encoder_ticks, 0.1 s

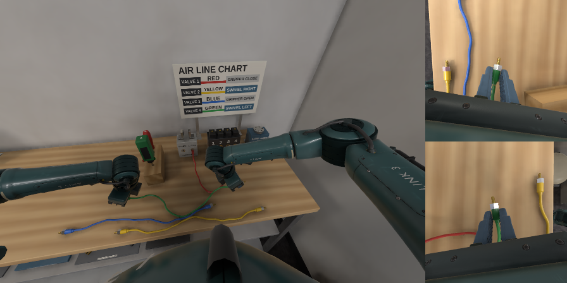R joints 85 10 -112 92 -110 92 -27, 445 -79 65, 19 -43 -88, -92 -40 0, 14. L joints 68 64 -95 121 -126 95 -27, 362 342 63, 6 42 -91, 100 -1 6, 14. Torso joints 504. Base. Camera 114 4 561, 76 4 -65, 5 -100 0
3015,2157,776,3092,801,3099,1740,14,2825,2771,965,3426,612,3124,1737,14,504,0,0,2048

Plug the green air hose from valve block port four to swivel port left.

3036,2191,765,3109,774,3059,1653,0,2839,2695,967,3427,595,3127,1732,0,505,0,0,2048
